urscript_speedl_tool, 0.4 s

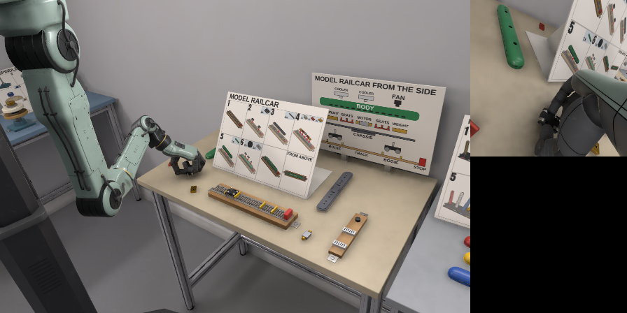R -258 719 1124, 0 100 -1, 100 0 9, 11, tips 23 34 128, 24 76 130, 8 52 82, -13 48 74. Base. Camera 723, -6 51 86, 99 12 0

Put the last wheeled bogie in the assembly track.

speedl(in_tool([0.000, 0.000, -0.017, 0.00, 0.00, 0.00]), a=5)
rq_move(255)
set_thumb([0.000, 0.000, 0.000])
set_index([0.000, 0.000, 0.000])
set_middle([0.000, 0.001, -0.010])
set_ring([0.000, 0.004, -0.011])
set_base([0.000, 0.000, 0.000])
